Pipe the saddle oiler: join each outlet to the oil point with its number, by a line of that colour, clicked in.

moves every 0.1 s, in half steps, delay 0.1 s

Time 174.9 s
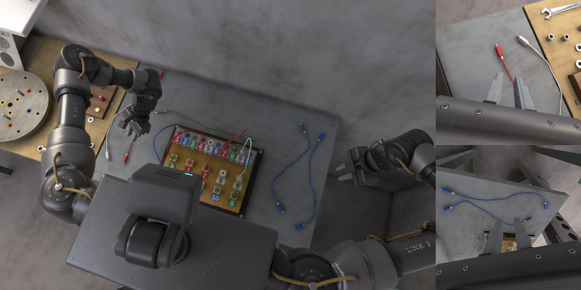C573 R592765303470595497511500401021e629669254 L402793347456580459432500573021e395690365

L486500483484466516500e518510500
L486500483483466514500e520510502
L488498485483468512500e514514498
L488500483483468512500
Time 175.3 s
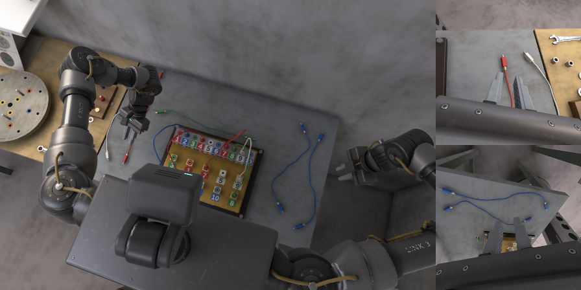C573 R592765303470595497511500401021e629669254 L400793344461570440416500554021e399693365

L488504485483468510500
L488510485485472508500e513528495
L491518489488480505500e522526496
L493526491492488505500e523530493
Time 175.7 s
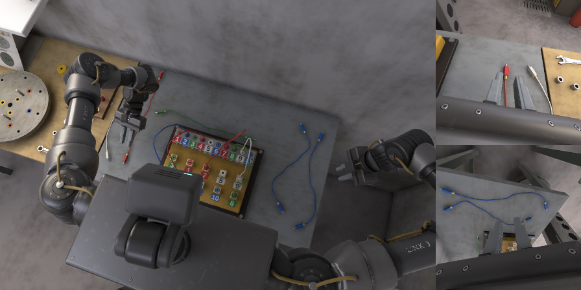C573 R592765303470595497511500401021e629669254 L398795342469562428408500540021e401699363

L495526494496494502500e517528494
L498522496
hold
hold
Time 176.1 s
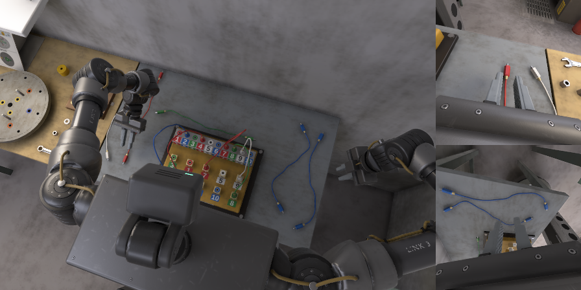C573 R592765303470595497511500401021e629669254 L397799341470560426407500537021e404703362

hold
hold
L497506492500498500505
L494512485500496500500
L489518471500496500500
